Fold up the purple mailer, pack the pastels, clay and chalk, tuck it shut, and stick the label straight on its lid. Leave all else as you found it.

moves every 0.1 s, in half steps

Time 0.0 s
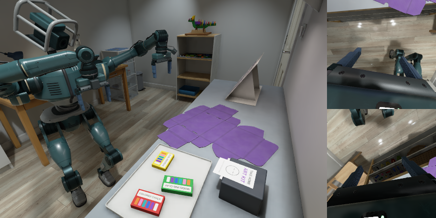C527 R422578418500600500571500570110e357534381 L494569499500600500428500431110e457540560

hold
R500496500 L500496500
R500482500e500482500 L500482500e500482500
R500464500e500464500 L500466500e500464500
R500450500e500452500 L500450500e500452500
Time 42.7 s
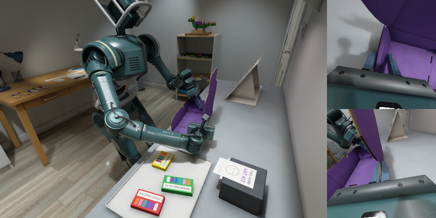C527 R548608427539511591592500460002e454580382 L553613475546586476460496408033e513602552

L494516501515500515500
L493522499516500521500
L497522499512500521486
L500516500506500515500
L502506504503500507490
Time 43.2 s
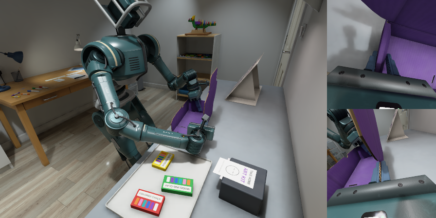C527 R548608427540511591592500460002e454580382 L552617475533593485460499408024e515601547

L502500505503500501490
L502498505502500499490
L502496505502500499490
L503496501504500498492
L502496499
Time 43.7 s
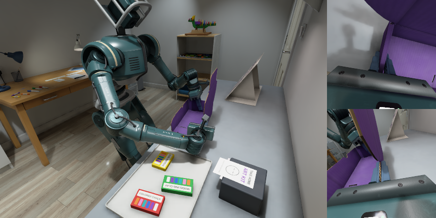C527 R547608426540511591592500460002e454580382 L552617476532594485460499408011e515601548

L501498497502500499500
L499498498
hold
hold
L501502497497500488500
L501508497490500472500
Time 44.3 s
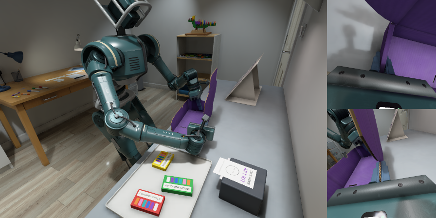C527 R548608426540511591592500460002e454580382 L552617476534593485460500408010e515601549

L499516498489500470500
L495526498493500484500
L495530498
L495532498
L495534498502500499503
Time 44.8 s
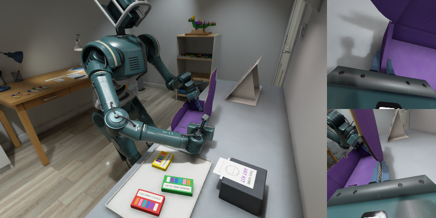C527 R547608427539512591592500461002e454580382 L553618476546586480461499408010e511602554

hold
hold
L497530499
L497530499500500496500
hold
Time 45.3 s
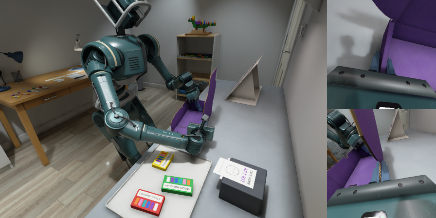C527 R547608427539511591592500460002e454580383 L552619476544588480460499408013e511602553

hold
hold
hold
hold
hold
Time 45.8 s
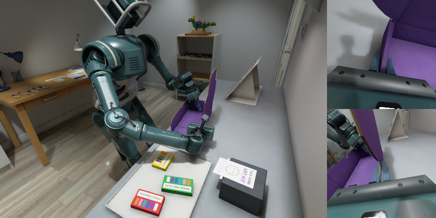C527 R547608427539511591592500461002e454580382 L552619476543588480460499408013e511602553

hold
hold
L499524498499500494503
L499504498
R503502503498500501512 L498482496500498491500
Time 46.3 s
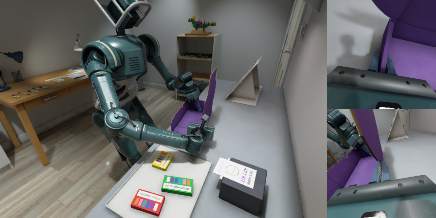C527 R547608427539511591592500461002e454580382 L552619476542588480459499409016e512602553

R501500502 L500474496498498490496
R495500498496502502526 L501476497497498493484
R475504478493500503500 L501486497498500496500
R455512457489500505522
R449520439485500506500
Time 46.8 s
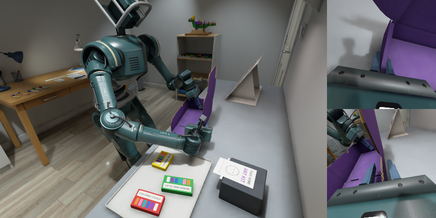C527 R543609422539516591592500460038e449578379 L552615475546587481460501408009e513602551

R449526444482500508519
R446526476482500508500 L500504500
R438522514485500506507 L500506500
R441514546491500504500
R452508560496500502500
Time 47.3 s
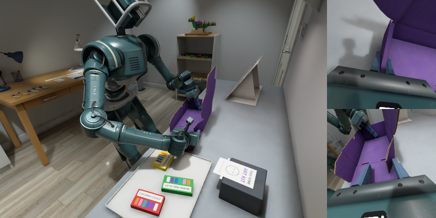C527 R528615420538530587592500460060e436574373 L552616475546587480459501409009e512602552

R478504573500508500500 L502500499
R504500579500518500495
R534500577500528500500e502508505
R558500562500536500485e521510508
R575500537500536500500e535512511
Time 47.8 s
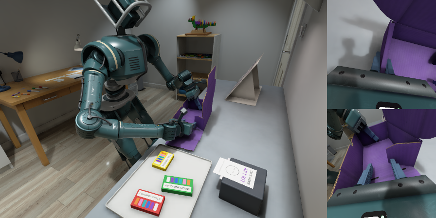C527 R532615438554531578582500443046e433575373 L552616475546586480460501408009e512602552

R576498514502532499482e541510513
R555498500499520498500
R523500492500504500481
R498502461498476501500
R485502430496452502500
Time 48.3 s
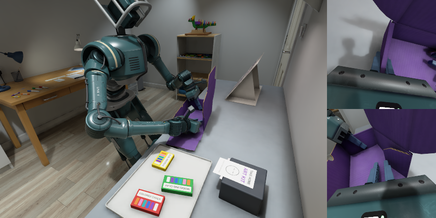C527 R542615437560531574577500437014e440577375 L552616475546586480460500408009e512602552

R476498412496442502486e544482500
R463496416498460501500e520476491
R447494425496484502500
R425496439495496502500
R411494452493500503500
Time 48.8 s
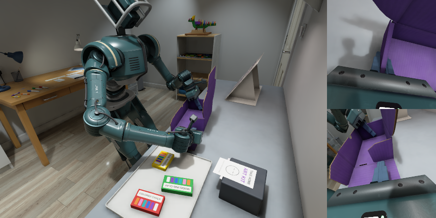C527 R531614417537535586592500460000e438571372 L552616475546586480460500408009e512602552

R401496465491500504500
R395496476491500504500
R397498491
R403498508
R416500533
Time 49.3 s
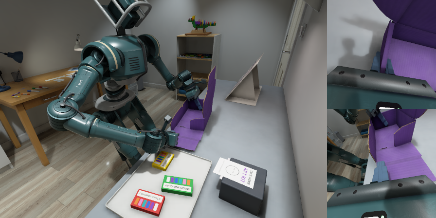C527 R505613413537540584591500460000e415561367 L552616475546586480460500408009e512602552

R436500554
R480502568504498500500
R523504566507498497500
R561508539513498494500
R581508506515500494500e567554512
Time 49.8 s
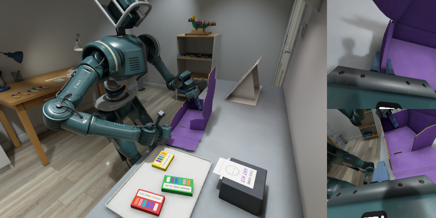C527 R503614427537535586592500461000e415563368 L552616475546586480460501408009e512602552

R588506496e576544513
R584502507504500498500e572534514
R573500531500494500500e573530516
R559500550500488500500e574526520
R535500565500482500500e565520519
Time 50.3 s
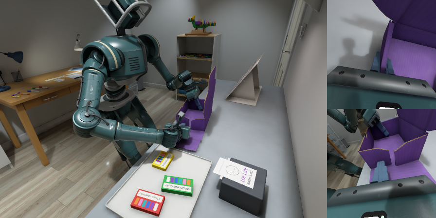C527 R522615432533531589594500465000e434573372 L552616475546586481461501408009e512602552

R513500569500478500500
R490500566500476500500
R475500557500478500500
R478500534
R489500514500496500500
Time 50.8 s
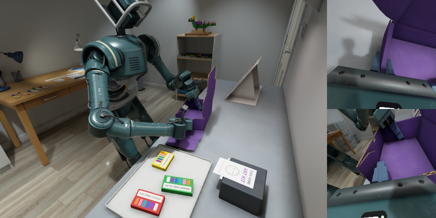C527 R521615446517530594598500482000e442575375 L552616475546587480459500409009e512602552

hold
hold
R489498465498508501500 L502510499
R478496431495518502500 L500518500
R474496411492524501500 L501516502
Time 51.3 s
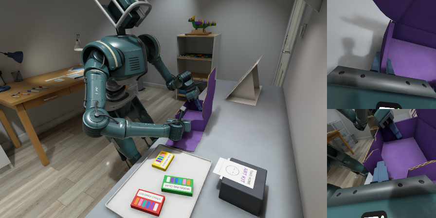C527 R519614440522532592597500476000e436573372 L552618475546587480460500408009e511603552

R473496414492524501500
R476496412492520501500
R477498409493516503500 L500502500
R483500407489512505500
R486502404485506506500e482466488
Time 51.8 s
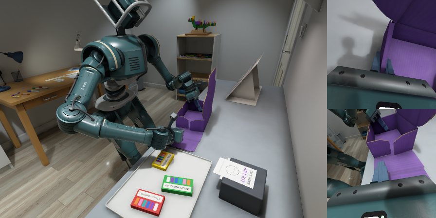C527 R512614417537540584592500460000e422564368 L552618475546587480460500408009e511603553

R487502401484502507500e493470490
R488504398484500507500e499476492
R487504401484500507500 L501502502492500501500
R489502406484500507500 L501502502485500505500
R494502441 L501502502483500505500
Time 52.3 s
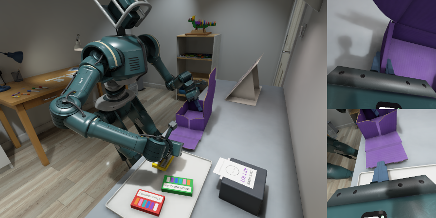C527 R509615391534554577591500459000e421559366 L552618475544587476460495408009e510603554

R500502480 L501502502485500506500
R508510518 L501502502490500502500
R517516538
R522520549
R519512548497496499510
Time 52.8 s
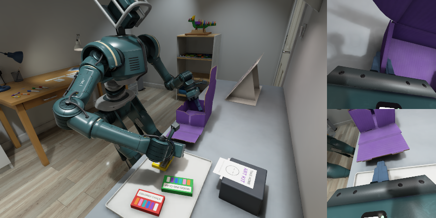C527 R512617394534555576591500459000e424560366 L552618476541586470461487409009e509604557

R508482549483480486507 L499504498507500497500
R501448548467462469518 L499502498512500493500
R500434544460452459500 L499502498514500492500
R503438540460450459528 L502502499512500493500
R506448539459450461500 L502504499509500496500
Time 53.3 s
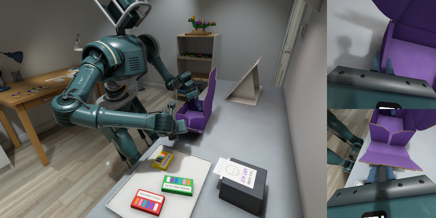C527 R513607406527567569595469493022e424556365 L552618475545587477460497408009e511603554

R511456541458450459523 L502502499507500495500
R518464545458450459500e530486498
R523472547459450461516e537488499
R526482543459450461500
R530490537461450461504 L501504502502498499500
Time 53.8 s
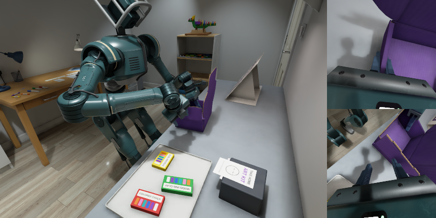C527 R517598417526581552569447549056e431553364 L552618475546586479460499409009e511603553

R539494533461448460500
R547496532459454461500
R549506531462478469500
R545514528465502474500
R542522525464514479500
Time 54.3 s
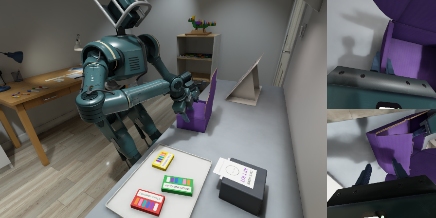C527 R528598425539587530536455582058e444555367 L552618476545587481462500408009e511603552

R542524521463514481503
R538528516459512487503
R531532510457510493500
R522538506460508498497
R514540502464504503492
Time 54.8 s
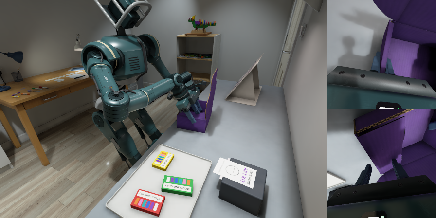C527 R536606430550587496539482590058e460559375 L552618476545587481462500408009e511603552

R505538498470502507500
R499538494475500509488
R495540489487500510500
R494540487499500512487
R493534490506500515500
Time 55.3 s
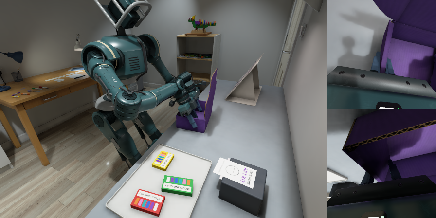C527 R537615428544588481540499592032e466561379 L552618475545587481461500408009e511603552

R493528490508502518485
R496516491507500516500
R494514487504500514490
R494512487499500512490
R494508487497502508490
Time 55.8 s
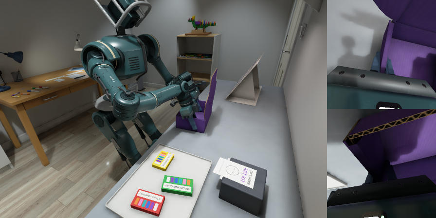C527 R536617427535593488540497592023e466561379 L552618475545587481461500408009e511603552

R494508487496502506490
R496508491495502504490
R497510493495500504491
hold
hold
